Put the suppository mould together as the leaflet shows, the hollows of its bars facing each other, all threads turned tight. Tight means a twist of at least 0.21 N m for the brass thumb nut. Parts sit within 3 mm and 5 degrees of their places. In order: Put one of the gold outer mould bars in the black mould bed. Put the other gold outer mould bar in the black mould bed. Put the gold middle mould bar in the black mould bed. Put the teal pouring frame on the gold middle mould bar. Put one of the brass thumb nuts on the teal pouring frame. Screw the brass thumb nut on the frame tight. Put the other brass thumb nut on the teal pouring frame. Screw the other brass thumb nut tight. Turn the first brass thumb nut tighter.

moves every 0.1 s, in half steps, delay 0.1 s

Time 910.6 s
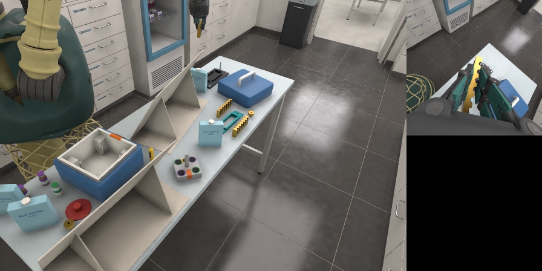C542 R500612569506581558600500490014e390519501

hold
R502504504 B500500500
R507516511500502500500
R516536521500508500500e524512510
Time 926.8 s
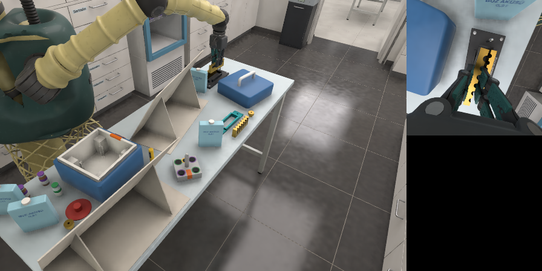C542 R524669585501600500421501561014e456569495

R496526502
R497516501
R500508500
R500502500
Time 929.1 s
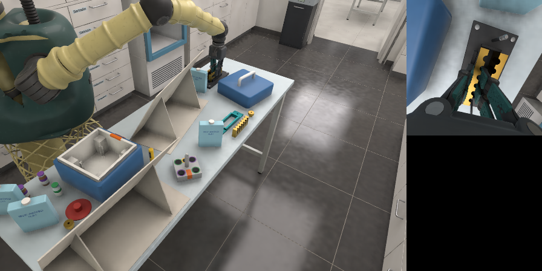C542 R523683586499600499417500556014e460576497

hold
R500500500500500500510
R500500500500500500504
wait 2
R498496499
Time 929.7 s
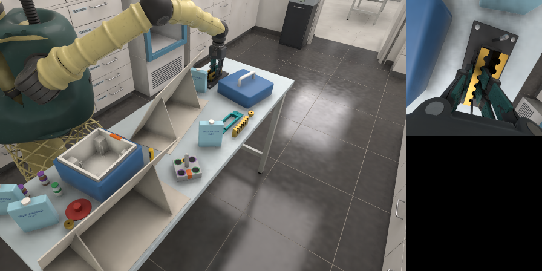C542 R524683586499600499417500556018e460576497

R498486499
R500474500
R500466500
R499458497501500498500
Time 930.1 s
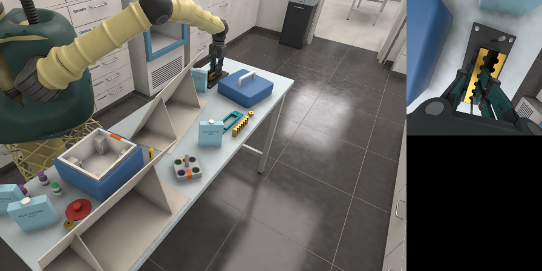C542 R524680586499600499417500556018e459574496

R500450496503500495500
R506444482507500488500
R513446466512500479500e475448441
R521454445515500471500e469440423
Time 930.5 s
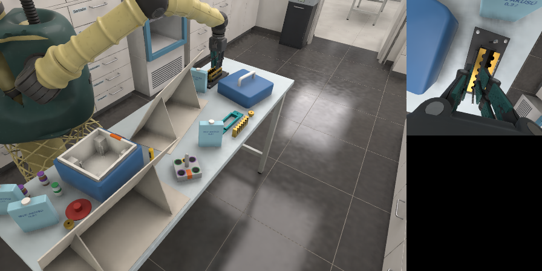C542 R524670584504600502417502556018e456567492

R527462427517500468500e464438416
R529468415516500465500e457438416
R531476404513500466500e454442424
R532482398510502467500e452446436
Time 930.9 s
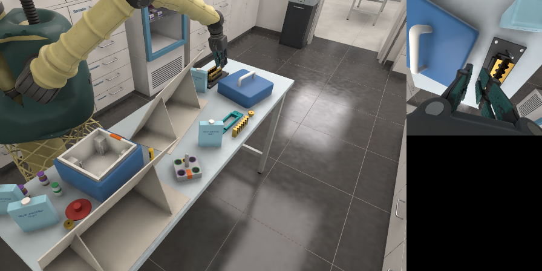C542 R530661570527595514419515557018e448554475

R533484397508502470500e450448452
R530490395504502474500e450454466
R527492393501502479500e457462475
R523498390496502486500e467474469
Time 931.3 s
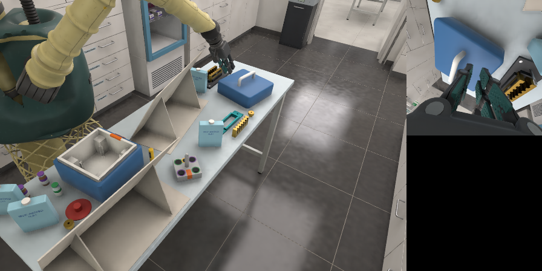C542 R537658547547586520424528559018e438544464

R519500393492504493500e482490452
R519502390489504503500e497508426
R517504389488504512500e508526407
R514508390488502521500
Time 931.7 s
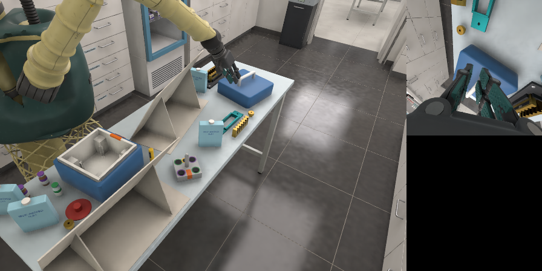C542 R541658523552584515427535559018e434541452

R514510390486502527500
R515512393488502532500
R514514394489500535500e527558427
R509518406491500534500e528556445
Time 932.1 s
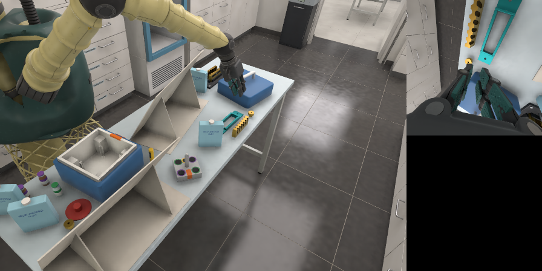C542 R545660499536593507422526558018e438551431

R507522421494500534500e529550466
R505524440494500529500e530544485
R504526458496500526500
R502532473497500521500
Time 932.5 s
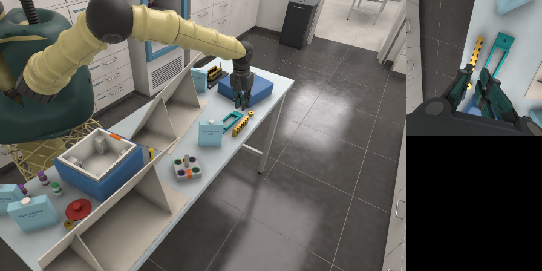C542 R547664481513599502418510556018e443562422

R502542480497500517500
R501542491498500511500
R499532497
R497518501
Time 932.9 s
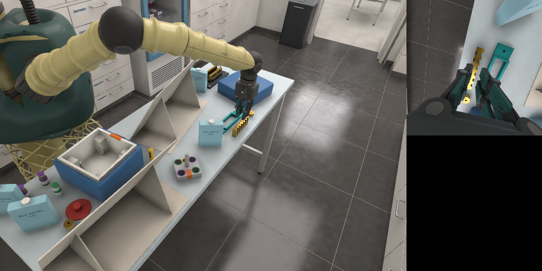C542 R547673476500600501417500556018e449569423

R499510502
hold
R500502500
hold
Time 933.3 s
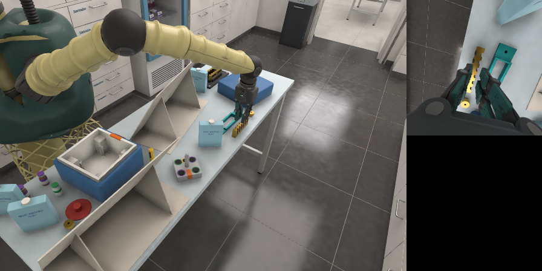C542 R547676476500600501417500556018e450570423

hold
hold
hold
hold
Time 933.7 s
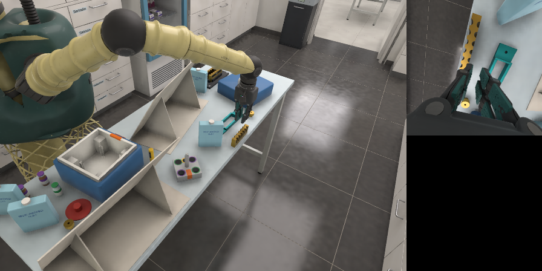C542 R547676476500600501417500556018e450570423

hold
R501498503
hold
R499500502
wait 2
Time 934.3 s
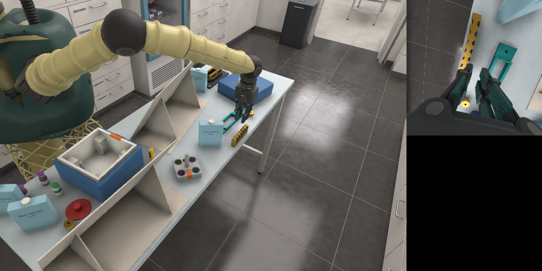C542 R547676476500600501417500556018e450570423

R499492495500500500514
R496486486
R495474469
R493466456e477492468
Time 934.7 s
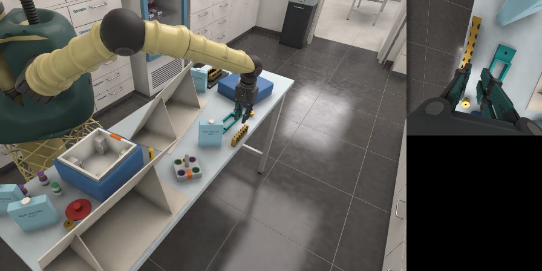C542 R547674475500600501417500556031e449570422

R493466454e478494466
R492476458e482496471
R496490467e489498479
R496504475497500501500e495504485
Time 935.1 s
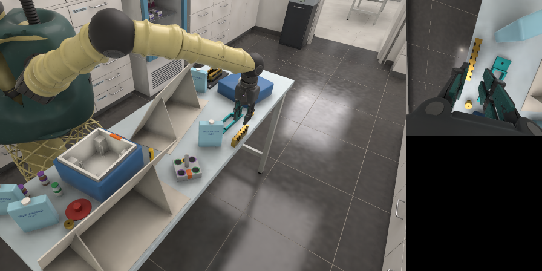C542 R546668465500600501417500556032e444568415

R498522485
R498534492
R499532497
R500520500
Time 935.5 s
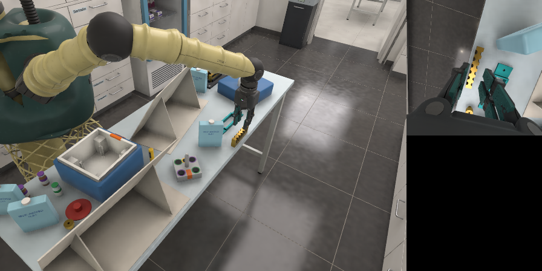C542 R545672461500600500417500556032e444570413

R499508502
R499504502
R499502502
hold
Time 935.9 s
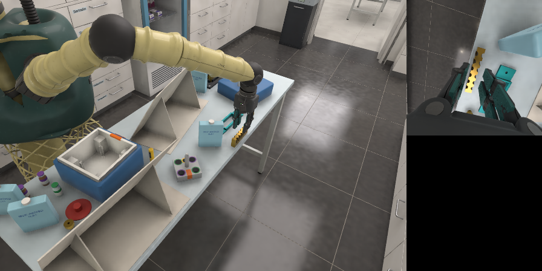C542 R545675461500600500417500556032e445571413

hold
hold
R499508502
R497516501500498500500
R498524499
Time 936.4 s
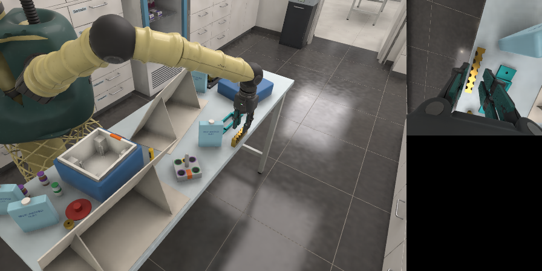C542 R545676461500600500417500556032e445571414

R500528500
R500526500
R499518502
R499506502
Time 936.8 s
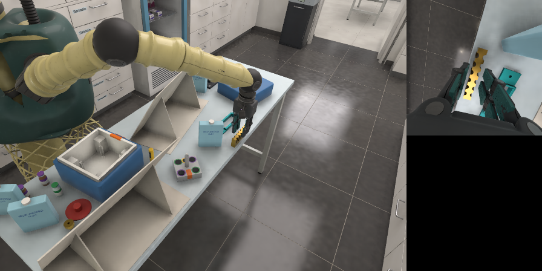C542 R545682461500600500417500556032e447573414

hold
hold
R500500500500500500468
hold
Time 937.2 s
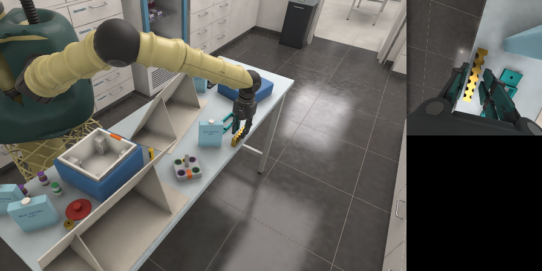C542 R545683461500600500417500556032e447573414

hold
R499498502
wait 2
R499492502
R499484502
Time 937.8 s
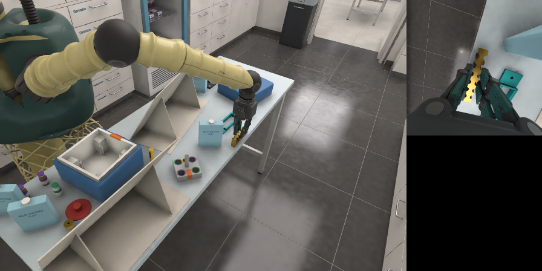C542 R545683461500600500417500556018e447573414

R498466503
R499446506501500498500e485486494
R496434519
R490436536
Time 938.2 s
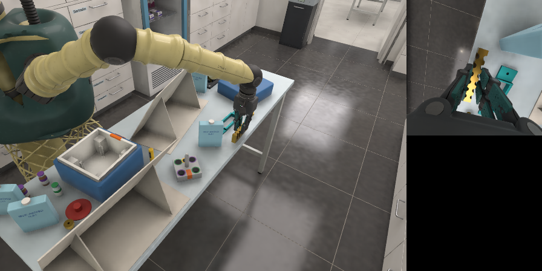C542 R545676462500600500417500556018e445571413

R485446561
R481454584
R479462599e506474548
R478468603500498500500e510478550
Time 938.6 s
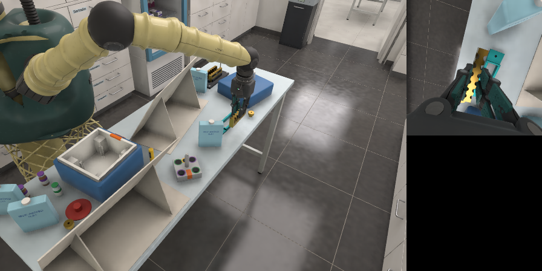C542 R542665476500600500417500556018e444565419

R477476605e510480557
R477478605e509480559
R477478605500500500500e510482562
R476478607e511482564
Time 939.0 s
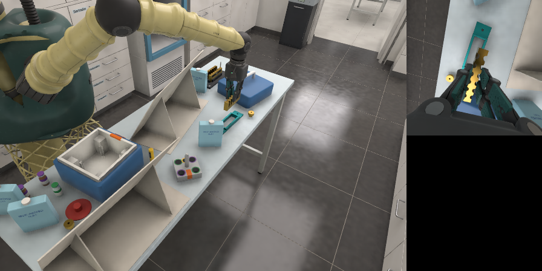C542 R537661499500600500417500555018e445560431

R476480607e509484568
R479480606500498500500e509488568
R481482607
R482484605
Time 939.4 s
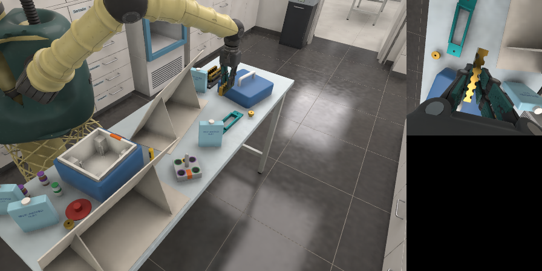C542 R532658522500600499416500554018e448557446

R483484606
R488484607e512504574
R489484609e512508574
R491486606
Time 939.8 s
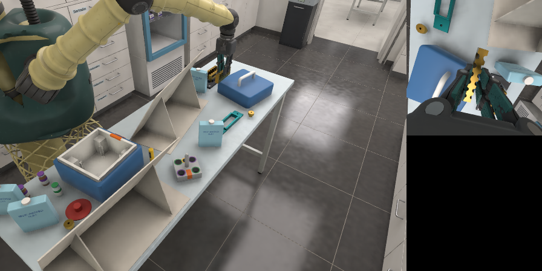C542 R529656545500600499416500554018e450556463

R489488605
R485490603500502500500
R482492594
R481496579e501510554
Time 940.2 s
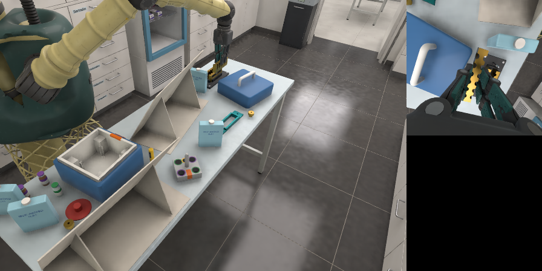C542 R526654568499600499417500555018e451558481

R482498561
R484502546
R486504538500502500500
R488504532
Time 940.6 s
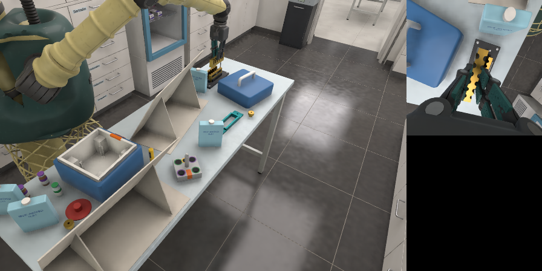C542 R523655581499600499417500555018e451560491

R489506526
R491508520
R491510515
R493512512
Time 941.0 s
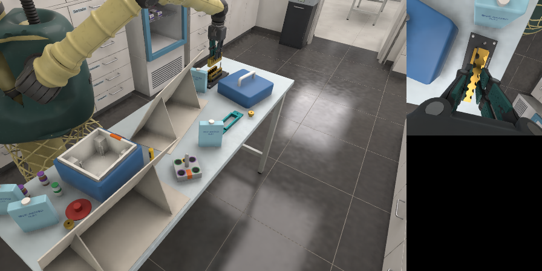C542 R521658586500600499417500556018e451561497

R495516509
R496522507
R497524505
R498522503
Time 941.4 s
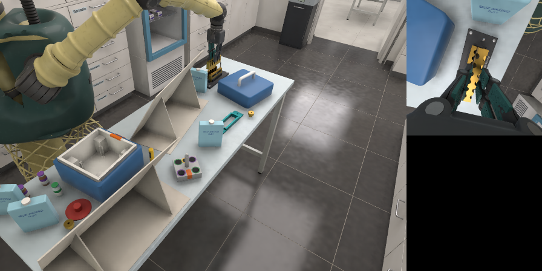C542 R520663588499600499417500556018e451563499

R499514502e508510498
R498508499
R498502499500502500500
R498498499
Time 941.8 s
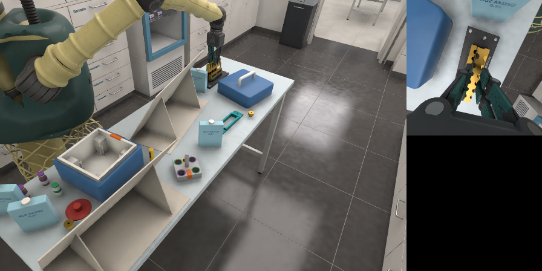C542 R520667588499600499417500556018e453565499

R500496500
R500496500
hold
hold
hold
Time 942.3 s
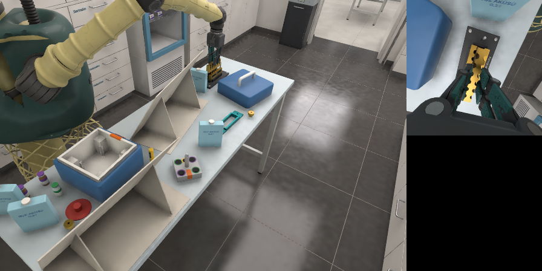C542 R520667589499600499418500557018e453565499

hold
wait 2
R498498499501500498500
R498502496
R498504496
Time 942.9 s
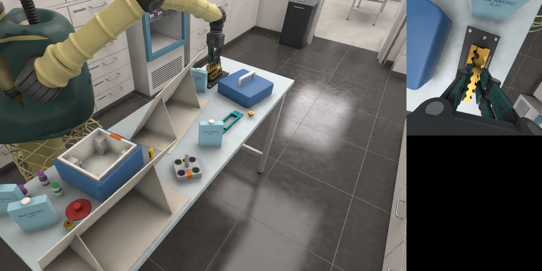C542 R520668588500600499417500557018e453565499

R498502496503498499500
R498502499
R498502499500500500500
R500506500
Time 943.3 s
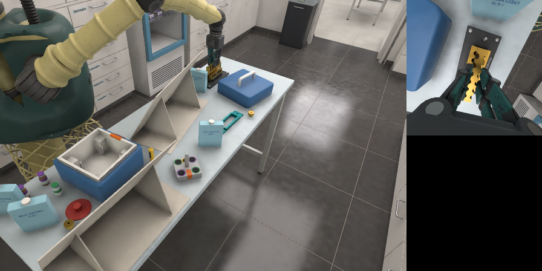C542 R520669588500600500417500556018e453565498

R499504502
R498500499
hold
hold
